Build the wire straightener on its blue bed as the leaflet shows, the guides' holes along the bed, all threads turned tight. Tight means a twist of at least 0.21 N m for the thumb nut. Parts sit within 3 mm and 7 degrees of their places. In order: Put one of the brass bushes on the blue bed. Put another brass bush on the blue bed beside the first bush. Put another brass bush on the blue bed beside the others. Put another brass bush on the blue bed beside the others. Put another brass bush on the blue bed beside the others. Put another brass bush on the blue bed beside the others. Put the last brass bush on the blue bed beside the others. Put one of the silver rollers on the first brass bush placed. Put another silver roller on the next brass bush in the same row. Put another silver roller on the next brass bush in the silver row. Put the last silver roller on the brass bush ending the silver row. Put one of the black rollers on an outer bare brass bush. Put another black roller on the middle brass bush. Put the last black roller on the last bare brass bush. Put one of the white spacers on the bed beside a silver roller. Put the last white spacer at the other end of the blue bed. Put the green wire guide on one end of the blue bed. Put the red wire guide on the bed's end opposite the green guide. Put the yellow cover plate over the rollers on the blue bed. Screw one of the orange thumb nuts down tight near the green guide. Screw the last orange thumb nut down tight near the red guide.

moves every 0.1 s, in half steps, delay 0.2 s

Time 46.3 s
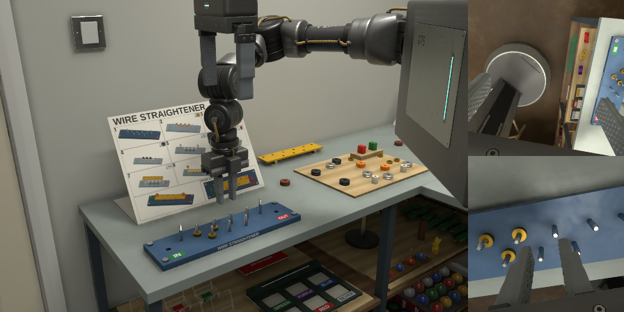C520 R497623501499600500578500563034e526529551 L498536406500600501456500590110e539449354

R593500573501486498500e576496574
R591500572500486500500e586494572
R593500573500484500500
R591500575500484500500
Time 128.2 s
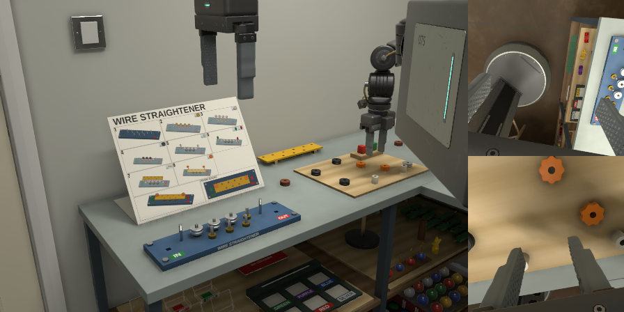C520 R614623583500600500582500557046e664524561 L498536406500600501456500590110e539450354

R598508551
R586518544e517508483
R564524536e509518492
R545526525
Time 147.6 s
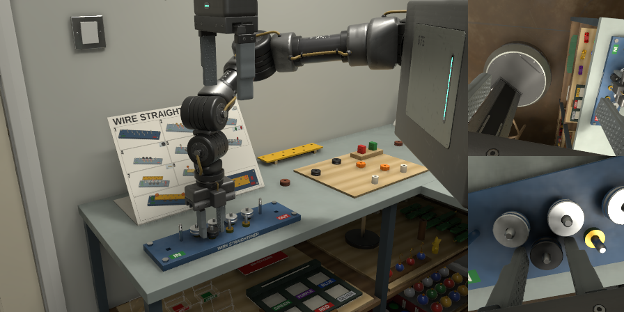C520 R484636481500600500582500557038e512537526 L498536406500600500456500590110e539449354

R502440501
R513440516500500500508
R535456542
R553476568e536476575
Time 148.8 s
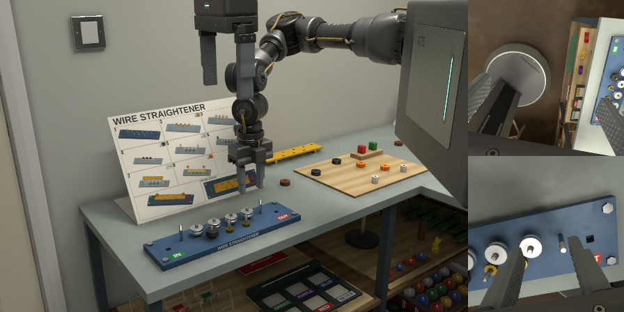C520 R512623517500600500582500557046e540527565 L498536406500600501456500590110e539450354

R572500592
R570500593
R572500595
R573500596
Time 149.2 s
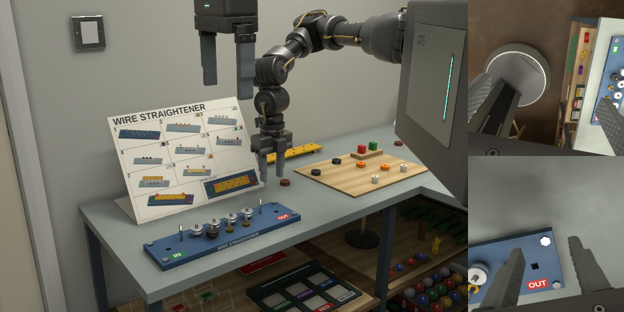C520 R527623536500600500582500557046e562527578 L498536406500600501456500590110e539449354

R572500595
R572500595
R573500593
R572500592
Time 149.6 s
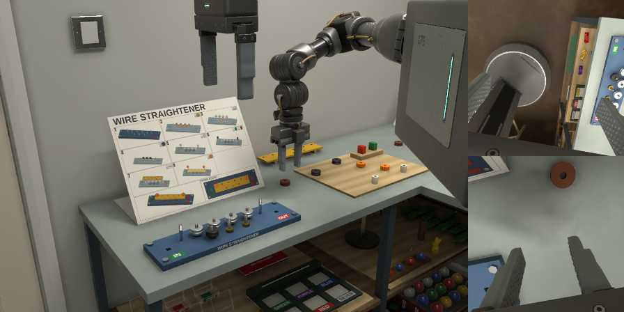C520 R541623556500600500582500557046e588529585 L498536406500600501456500590110e539449354

R570500593
R567508585
R557518575
R543526557
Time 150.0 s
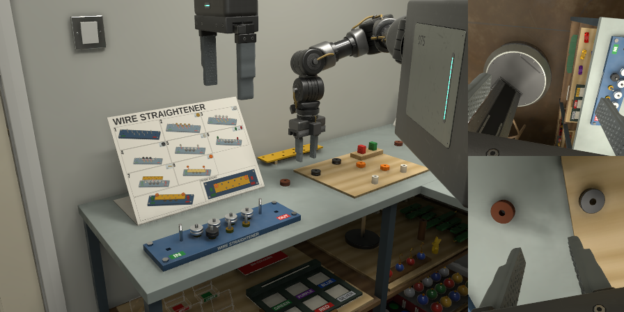C520 R556623574500600499582500557046e611532585 L498536406500600501456500590110e539449354

R530526541
R519520524
hold
R503502503
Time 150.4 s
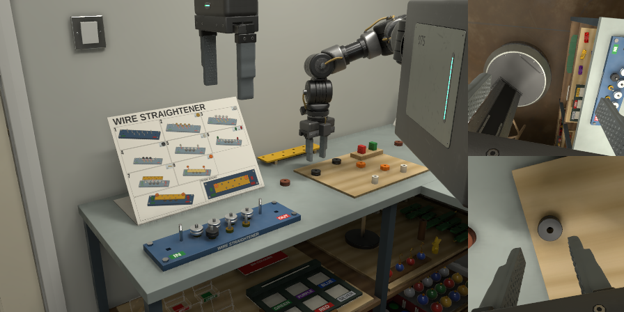C520 R563628583500600500582500557046e617532584 L498536406500600500456500590110e539449354

hold
hold
R497510500
R497522500
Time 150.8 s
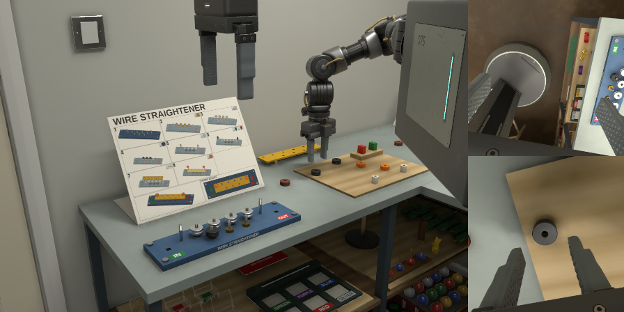C520 R564628584500600500582500557046e617532584 L498536406500600500456500590110e539449354

R499538502
R500546503
R500542503
R500532500
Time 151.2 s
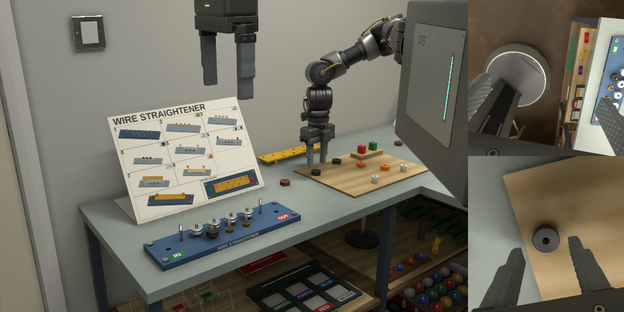C520 R563635584500600500582500557046e614532585 L498536406500600500456500590110e539449354

R500520500
R501512498
R500506497
hold
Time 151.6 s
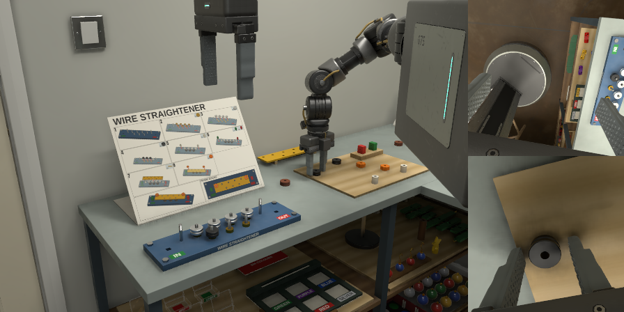C520 R563640584500600500582500557046e611532585 L498536406500600500456500590110e539449354

R500500500
R500500500500500500475
hold
hold
hold
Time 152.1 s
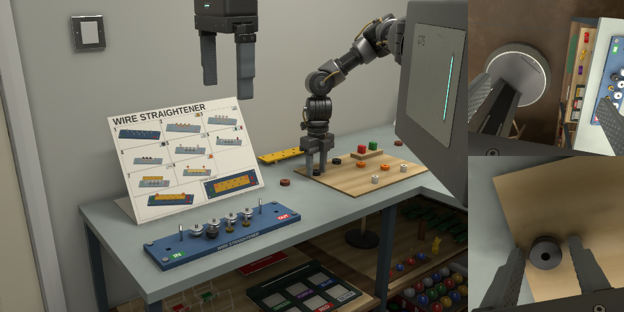C520 R563641584500600500582500557044e610532585 L498536406500600500456500590110e539449354

hold
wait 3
R500482500
R500462500
R498436499
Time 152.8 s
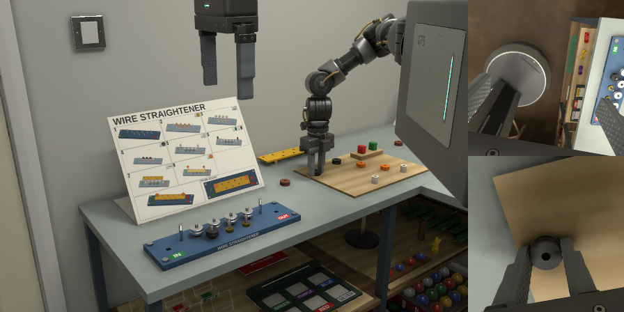C520 R563641584500600500582500557031e611532585 L498536406500600500456500590110e539449354

R496422492
R482428472
R463448448
R444472424
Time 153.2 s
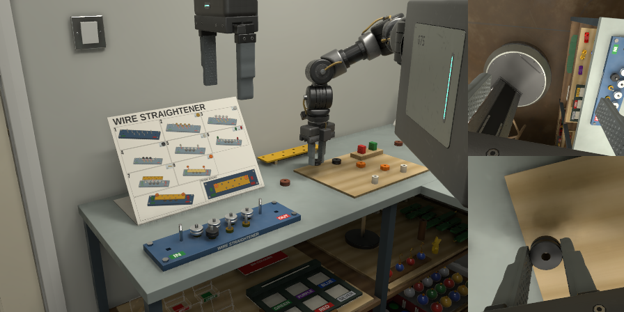C520 R563628583500600500582500557031e617531585 L498536406500600500456500590110e539449355

R434490410
R432498404
R432500404
R431500402
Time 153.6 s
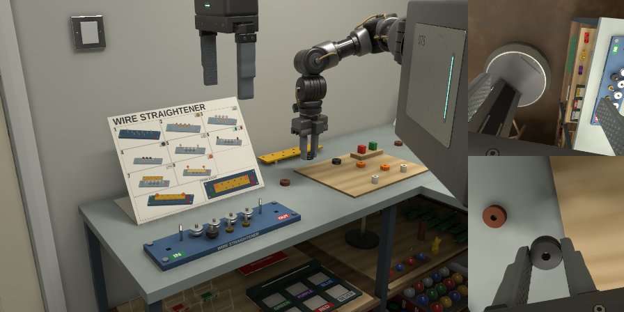C520 R551623568500600500582500557031e601530586 L498536406500600500456500590110e539449354

R432500404e379498485
R432498404e376496474
R431498405e373494464
R431498402e374498454
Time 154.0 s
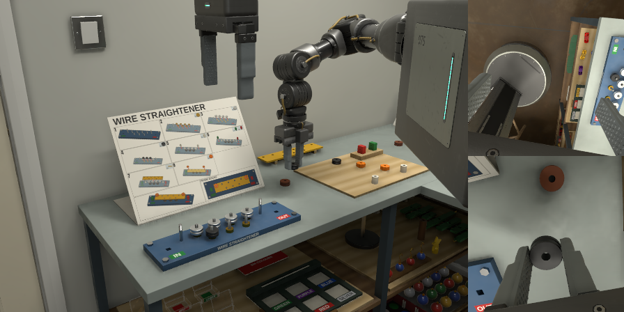C520 R537623548500600500582500557031e576530583 L498536406500600500456500590110e539449355

R432498404
R432498404
R432500404e388496429
R432500404e393484423
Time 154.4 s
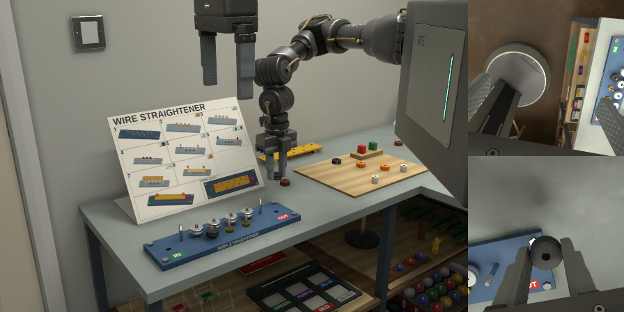C520 R523623529500600500582500557031e551530573 L498536406500600500456500590110e539449355

R431498405e399488418
R431498402e410494414
R434500405
R439504414
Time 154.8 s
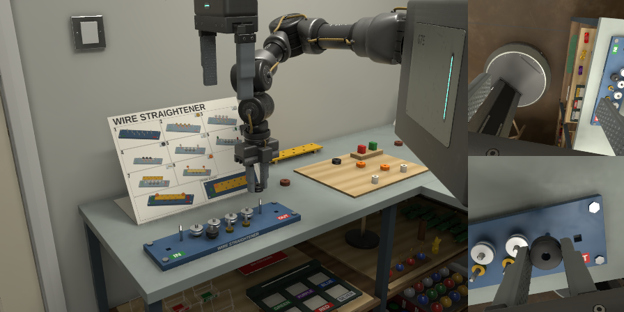C520 R509623509500600500582500557031e531528556 L498536406500600500456500590110e539449355

R447506426
R460508442
R471508460
R486506480
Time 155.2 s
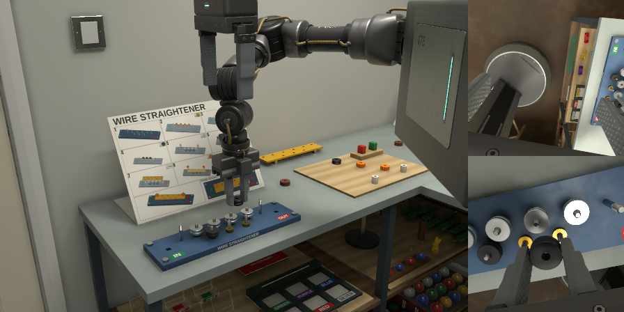C520 R497624492501600500582500557031e519530541 L498536406500600500456500590110e539449355

hold
hold
hold
hold
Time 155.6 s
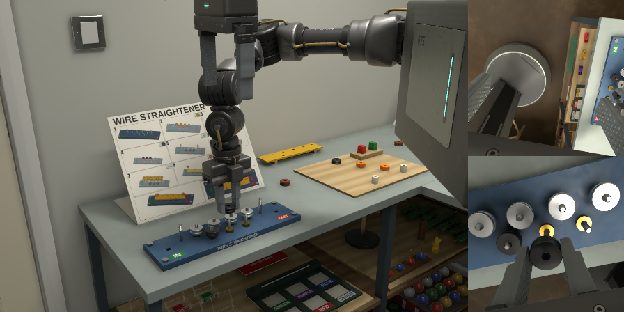C520 R494625488500600500582500557031e518531538 L498536406500600500456500590110e539449354

R500512500
R502526501
R502532501
R502528501
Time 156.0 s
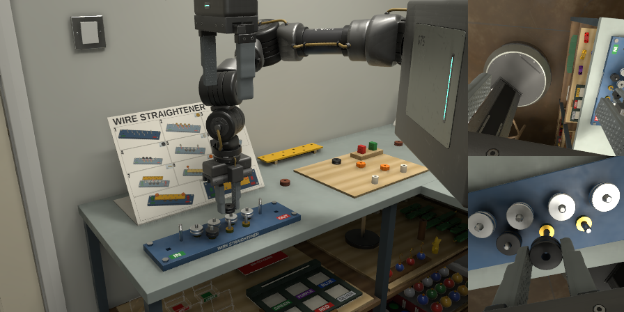C520 R494626489500600500582500557031e518533538 L498536406500600501456500590110e539449354

R500530500
R500532500
R500528500
R500520500
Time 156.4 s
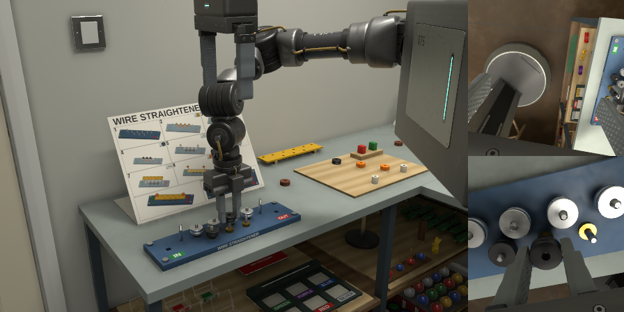C520 R494633489500600500582500557031e517537537 L498536406500600500456500590110e539449354

R500510500
R502504501
hold
hold
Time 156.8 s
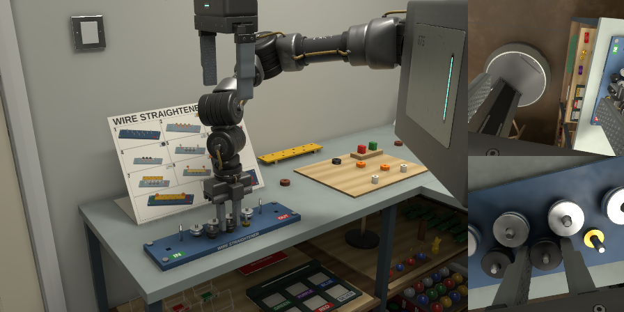C520 R494637489500600500582500557030e517539537 L498536406500600500456500590110e539449354

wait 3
R500498503
hold
hold
R500500503502500501510
R499500502502500501507
hold
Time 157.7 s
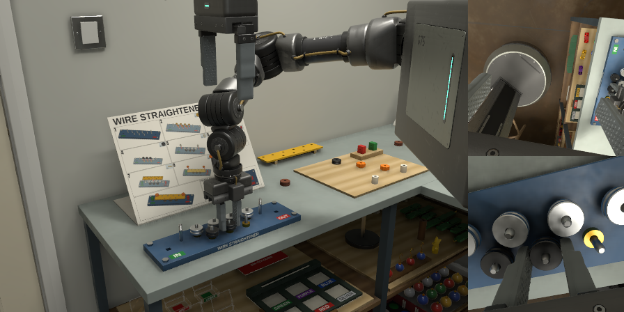C520 R494637489500600500582500557030e518539537 L498536405500600501456500590110e539449354

hold
R500490500
R501474498e497474500
R502454501e499466504
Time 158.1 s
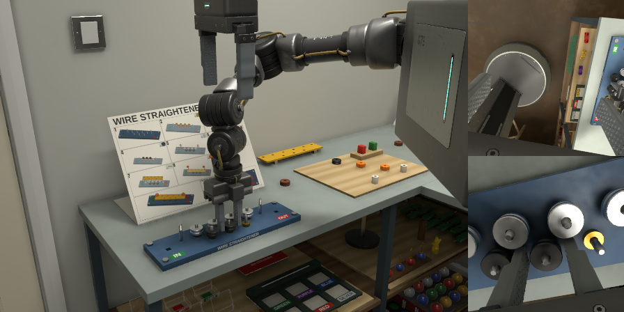C520 R494636489500600500582500557037e518539537 L498536406500600500456500590110e539449354

R502440501e502458510
R513442516498500499508
R532456540
R550476565
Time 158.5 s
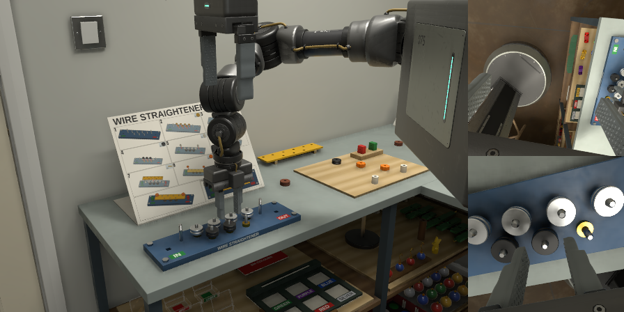C520 R495626490499600500582500557037e518531540 L498536405500600501456500590110e539449354

R562490584
R569498595
R570500593
R572500592e582496580
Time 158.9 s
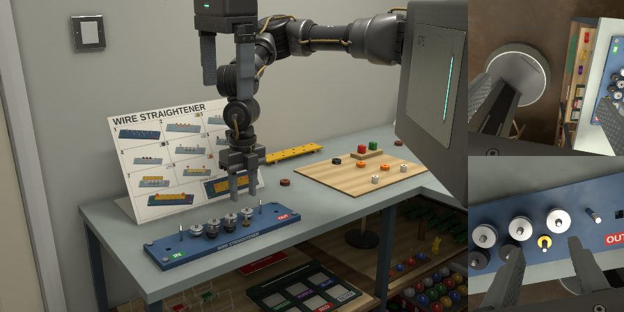C520 R507622506500600500582501557045e530529556 L498536406500600501456500590110e539449354

R569500592e589494575
R570500593
R570500593
R570500593
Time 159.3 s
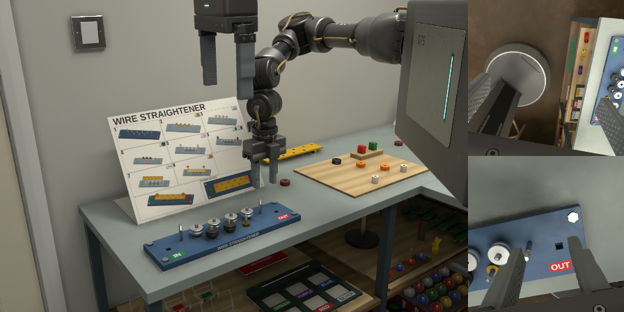C520 R521622524500600500582500557045e550528572 L498536405500600501456500590110e539449354

R569500592
R569500592
R569500592
R570500593
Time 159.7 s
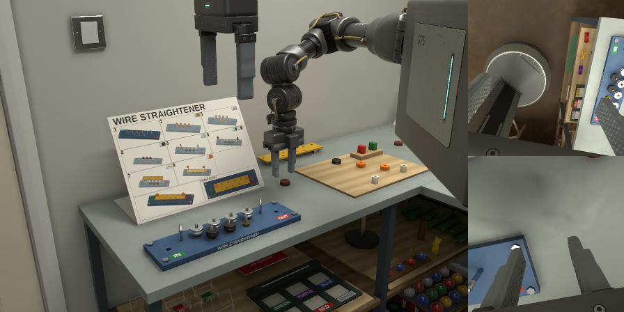C520 R535622543500600499582501557045e575529583 L498536406500600500456500590110e539449354

R569500592
R570500593
R570500593
R569500592e604512491
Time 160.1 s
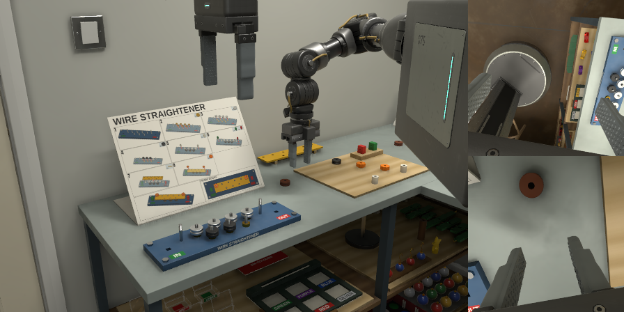C520 R550622563500600499582501557045e600531586 L498536406500600501456500590110e539449354

R570500593e593506489
R570500593e581492487
R570500593e566480487
R569500595e557486485
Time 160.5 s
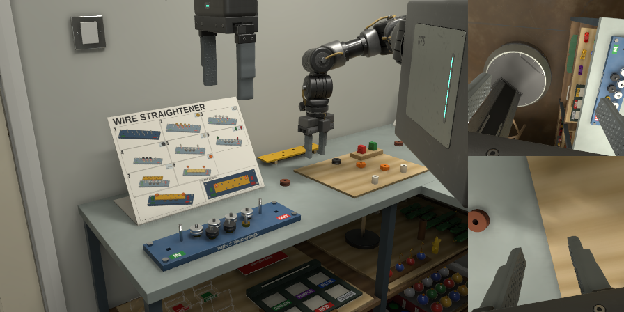C520 R564622581500600499582501557045e620531584 L498536406500600501456500590110e539449354

R569500592e548496486
R564508585
R556518573
R543526557
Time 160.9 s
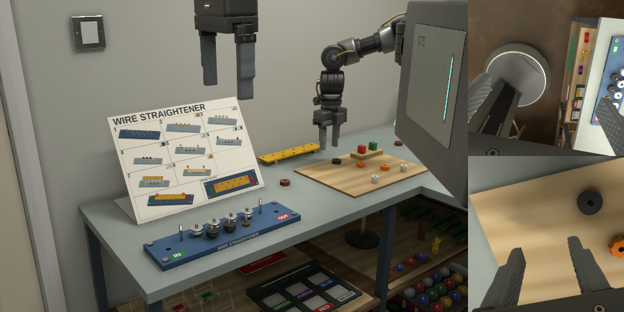C520 R578623600500600499582501557045e630529581 L498536406500600501456500590110e539449354

R529526540503500500500
R516518524
R508508509
hold
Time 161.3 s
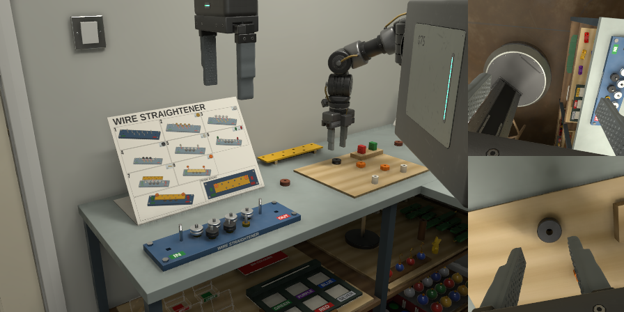C520 R585628609500600500582500557045e630529581 L498536406500600500456500590110e539449354

hold
hold
hold
hold
R498500499
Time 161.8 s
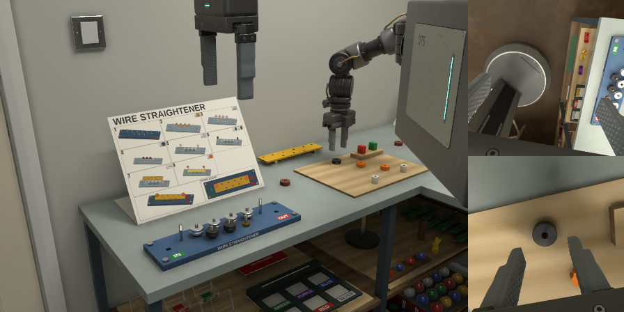C520 R585628610500600500582500557045e630529581 L498536406500600500456500590110e539449354

R497500497
hold
hold
hold
R500510500
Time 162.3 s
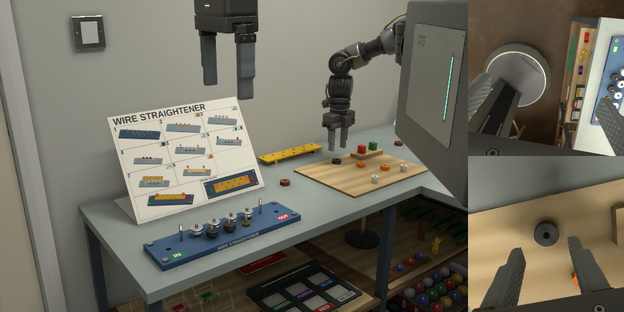C520 R585628609500600500582500557045e630529581 L498536406500600500456500590110e539449354

R500522500
R501538498
R500546500
R500544500
R500532500e487512502
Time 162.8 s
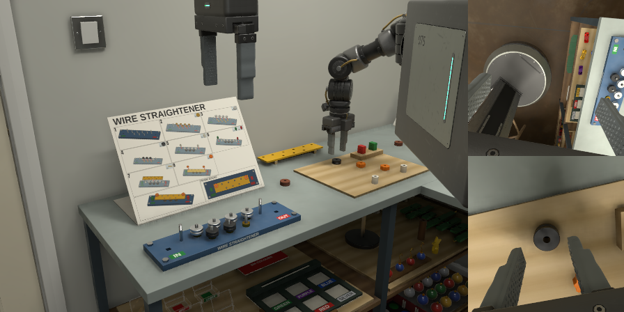C520 R585634609500600500582500557045e627530582 L498536406500600500456500590110e539449354

R500520500
R500512500
hold
hold
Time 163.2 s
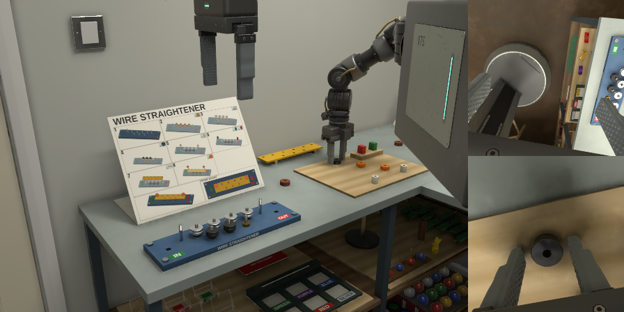C520 R585640609500600500582500557045e625532583 L498536406500600500456500590110e539449354

hold
R501500498500500500475
hold
hold
hold
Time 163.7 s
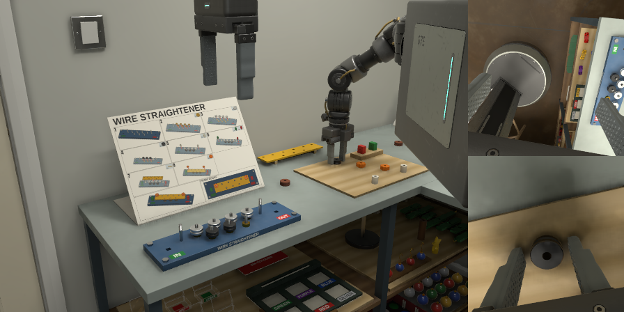C520 R585641609500600500582500557045e625532583 L498536406500600500456500590110e539449354

hold
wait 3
R500482500
R500462500
R498438499
